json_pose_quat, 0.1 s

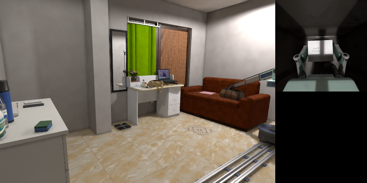R 976 -580 546, 54 -18 -82, -32 -95 0, 75. Base. Camera -411 3045 1212, 76 -63 -17, -64 -77 0
{"arm": {"position": [0.976, -0.580, 0.546], "rotation": [0.048, 0.942, -0.153, 0.295], "gripper": 0.075}, "base": [0.000, 0.000, 0.000]}

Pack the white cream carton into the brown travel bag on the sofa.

{"arm": {"position": [0.970, -0.579, 0.573]}}
